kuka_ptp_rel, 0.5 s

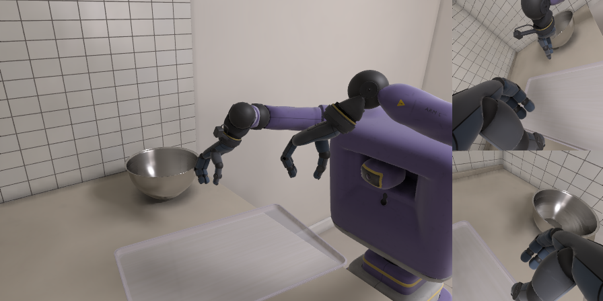R joints 104 35 -76 82 62 -105 127, 655 -259 167, 27 31 -91, 20 -94 -26, 32, tips 17 17 105, 26 65 106, 7 65 106. L joints 124 18 -83 73 97 -73 5, 599 30 290, 11 8 -99, -62 79 0, 34, tips 17 -15 106, 26 -65 107, 7 -65 107. Torso joints 250. Camera 1098 456 597, -53 -76 -38, -82 57 -1

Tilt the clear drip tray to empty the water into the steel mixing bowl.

R: PTP_REL {A1 -3.12, A2 -3.98, A3 -4.81, A4 -3.29, A5 -5.36, A6 -3.10, A7 7.13}
R: GRIP(34.1)
L: PTP_REL {A1 -13.75, A2 -0.37, A3 1.68, A4 -8.06, A5 4.20, A6 6.86, A7 -33.09}
